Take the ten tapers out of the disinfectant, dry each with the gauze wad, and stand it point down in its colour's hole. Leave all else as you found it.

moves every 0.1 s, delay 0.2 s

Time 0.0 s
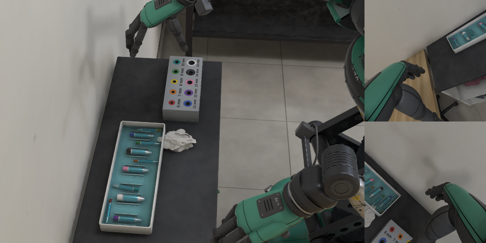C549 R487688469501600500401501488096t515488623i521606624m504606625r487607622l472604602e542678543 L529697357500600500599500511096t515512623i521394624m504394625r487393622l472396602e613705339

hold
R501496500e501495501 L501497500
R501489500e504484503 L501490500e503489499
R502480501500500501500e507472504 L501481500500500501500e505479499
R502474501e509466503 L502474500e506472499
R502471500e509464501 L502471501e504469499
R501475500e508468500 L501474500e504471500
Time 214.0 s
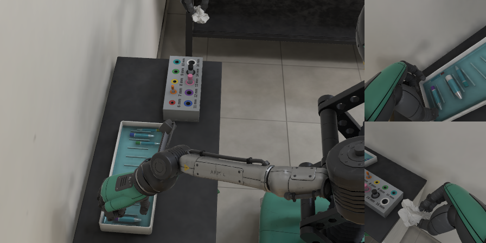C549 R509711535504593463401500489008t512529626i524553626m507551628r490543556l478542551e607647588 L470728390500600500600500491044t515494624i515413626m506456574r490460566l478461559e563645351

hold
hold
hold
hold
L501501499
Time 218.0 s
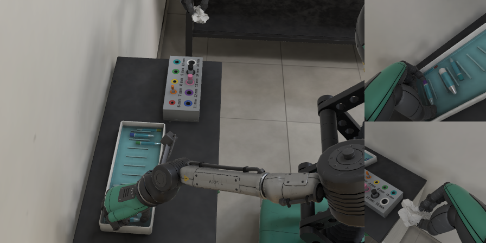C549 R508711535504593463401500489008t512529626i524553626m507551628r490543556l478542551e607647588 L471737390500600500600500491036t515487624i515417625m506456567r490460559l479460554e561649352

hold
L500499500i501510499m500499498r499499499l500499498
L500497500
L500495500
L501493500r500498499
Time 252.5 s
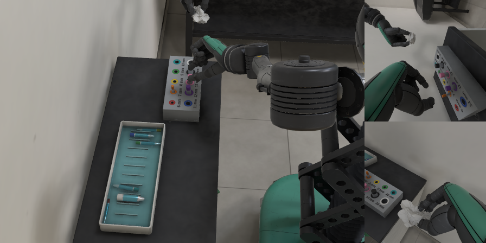C549 R509711535503593463401499489008t512529625i525553626m507551627r490543556l478542551e607647588 L506712476426567504496502400013t515473625i515433626m507457574r490460566l479461560e544632379

L477505456502473485500t500514500i500486500e509504479
L475504453504471484500e511505478
L474501452506470484500e512505478
L474502451507470484500
L473499451509471486500
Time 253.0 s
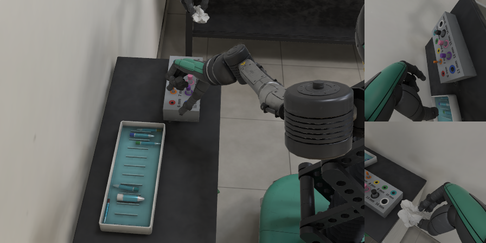C549 R508711535503593463401499489008t512529625i525553626m507551627r490543556l478542551e607647588 L496715454448583480540502408043t515493625i515413626m507457574r490460566l479461560e548635369

L473498451510471487500
L474502450511470488500e512503484
L475506450512471490500e511505486
L476512451513472492500e509507489
L477518453513473493500
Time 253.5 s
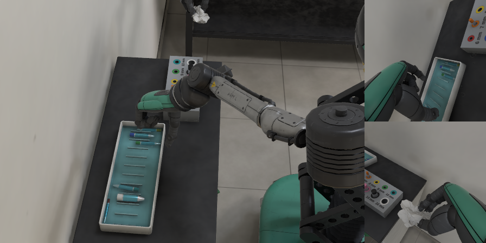C549 R509711535503593463401499489008t512529625i525553626m507551627r490543556l478542551e607647588 L484716429483596478581501442044t516494625i515413626m507457574r490460566l479461560e555637360

L478521456513474495500
L481524459512477496500
L486518469509483498500
L491512479506488499500
L496505490503494500500
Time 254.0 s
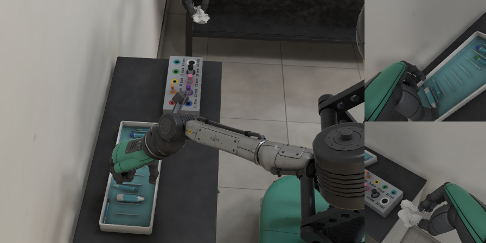C549 R509712535503593463401499489008t512529625i525553626m507551627r490543556l478542551e607646588 L473726407500600497599500483044t515494625i515413626m507457574r490460566l479461560e558643355

hold
hold
L500500500
hold
L500504500499500500500
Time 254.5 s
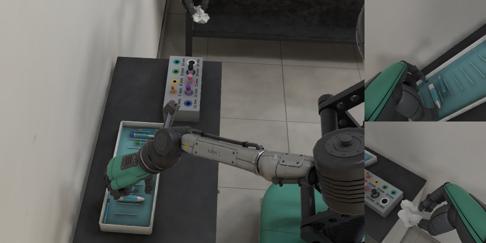C549 R509711535503593463401499489008t512529625i525553626m507551627r490543556l478542551e607646588 L472729403500600501600500491044t515494625i515413626m507457574r490460566l479461560e559645354

L501509500499499501500
L501513500
L501514500
L500512500
L500511500
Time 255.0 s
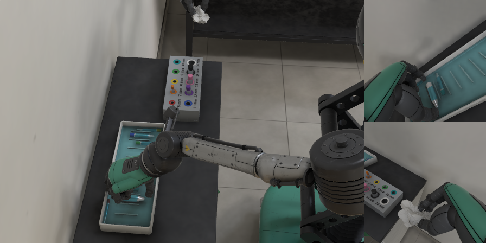C549 R509711535503593463401499489008t512529625i525553626m507551627r490543556l478542551e607646588 L472733403500600500600500492044t515494625i515413626m507457574r490460566l479461560e558646355

L500507500
L500504499
L500502499
L500502500t500499500
Lt500495500i500504500m500500499r500500499l500500499
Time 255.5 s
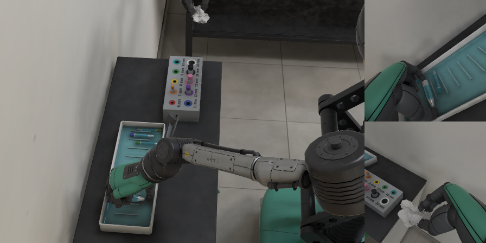C549 R509711535503593463401499489008t512529625i525553626m507551627r490543556l478542551e607646588 L472737403499600500600501492043t516493625i515413626m507457574r490460566l479461560e557648356

Lt500490500i500508500m500500497r500500497l500500497
Li500508500l501500497
Lt500493500i500505500m500500497r500500497
Lt500497500i500502500m500500497r500500497l501499497
Lt500493499i500506499m500500497
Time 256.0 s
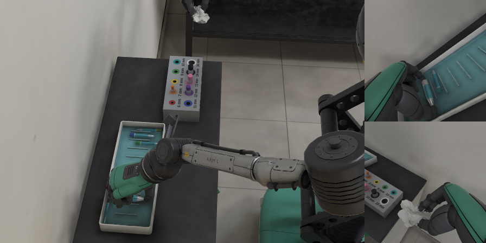C549 R509711535503593463401499489008t512529625i525553626m507551627r490543556l478542551e607646588 L472737403500600500600500492037t515489625i515417626m507457571r490460563l479461557e557649356

Lt500492499i500507499m500500497r500500497l500500498
Lt500491499i500508499m500500497r500499497l500500498
Lt500490499i501508499m500500497l500500498
Lt500489499m500500497r500499498l500499498
Li501509499m500499498r500499498
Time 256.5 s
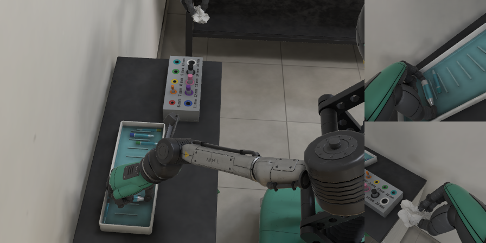C549 R509711535503593463401499489008t512529625i525553626m507551627r490543556l478542551e607646588 L472737403500600500600500492037t515489624i515418625m507456566r490459559l479460553e557649356

hold
hold
Lm500499499r499499499l500499499
hold
hold
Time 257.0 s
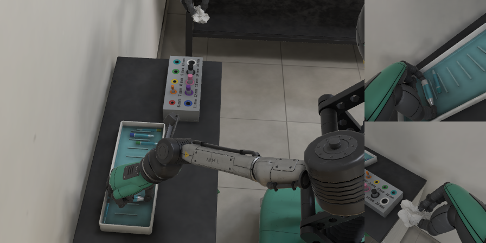C549 R509711535503593463401499489008t512529625i525553626m507551627r490543556l478542551e607646588 L472737403500600500600500492037t515489624i515418625m507456564r490458557l478459552e557649356

L499500499
hold
hold
hold
hold
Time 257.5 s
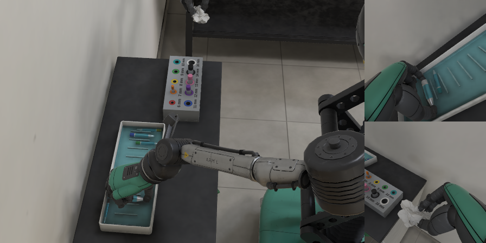C549 R509711535503593463401499489008t512529625i525553626m507551627r490543556l478542551e607646588 L471737403500600500600500492037t515489624i515418625m507455563r489458556l478459551e557649356

L501498500e499497500
L501496501e499495500
L500493501
L500488501
L501485502
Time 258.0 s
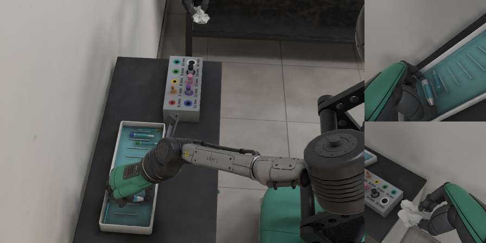C549 R509712535503593463401499489008t512529625i525553626m507551627r490543556l478542551e607647588 L472736403500600500600500492037t515488624i515418625m507455563r489458556l478459551e557648356

L502483505500497500500
L503482510500492499500
L507481522500485499500
L510480533500477500500
L512480541499471500500e478492527
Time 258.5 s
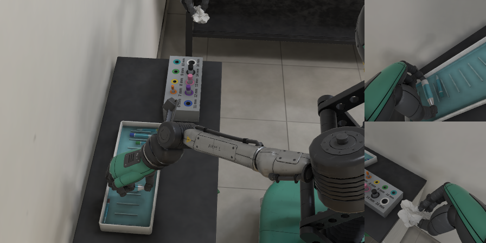C549 R509711535503593463401499489008t512529625i525553626m507551627r490543556l478542551e607647588 L473729406500600500600500499037t515488624i515418625m507455563r489458556l478459551e558645355

L514482546500467499500e472492538
L515486549500465499500e469495548
L516492550500464499500e470500555
L515496551499464499500e473505561
L516498552499463499500e478510566
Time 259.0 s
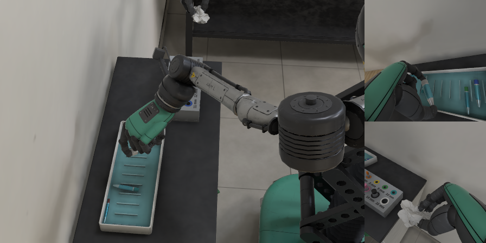C549 R509712535503593463401499489008t512529625i525553626m507551627r490543556l478542551e607647588 L479720428500600500586500552037t515488624i515418625m507455563r489458556l478459551e547642370

L517501552500463499500e484514567
L517501551500463499500e491516568
L516503547500465499500e497518566
L514502543500469500500
L511502533500476500500
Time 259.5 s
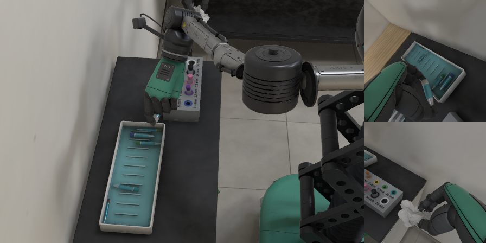C549 R509712535503593463401499489008t512529625i525553626m507551627r490543556l478542551e607647588 L487720454500600500536500593037t515488624i515418625m507455563r489458556l478459551e537647403

L508501522500484500500
L504500510500492500500
hold
hold
hold
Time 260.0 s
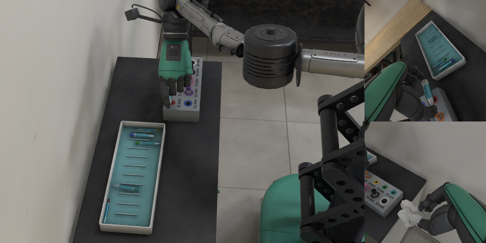C549 R509711535503593463401499489008t512529625i525553626m507551627r490543556l478542551e607647588 L491720467500600500505500600037t515488624i515418625m507455563r489458556l478459551e539654424

L498503500500500500500
L496507501
L497509501501499500500
L499509500
L500509500
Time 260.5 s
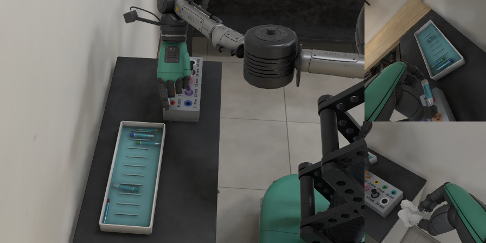C549 R509711535503593463401499489008t512529625i525553626m507551627r490543556l478542551e607647588 L490722467500600500505500600037t515488624i515418625m507455563r489458556l478459551e539654425

L500508500e501510502
L500506500e501511501
L501504499e500509500
L500502499e500505500
Le500505500
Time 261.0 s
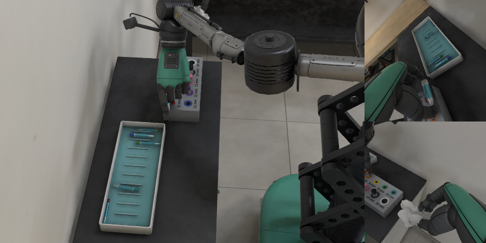C549 R509712535503593463401499489008t512529625i525553626m507551627r490543556l478542551e607647588 L490726467500600501504499600037t515488624i515418625m507455563r489458556l478459551e540659426

hold
hold
hold
hold
Lt500492500i500507500
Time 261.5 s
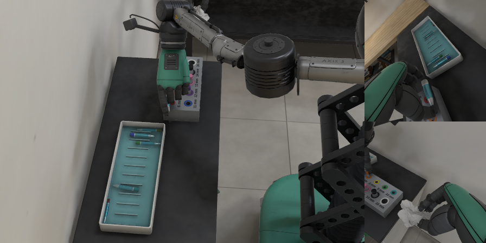C549 R509711535503593463401499489008t512529625i525553626m507551627r490543556l478542551e607647588 L490727467500600501504499600037t515488624i515418625m507455563r489458556l478459551e540661425

L500500500t500497500i500502500
Lt500501500i500499500
Lt500502500i500499500
Lt500502500i500499500
Lt500502500i500498500
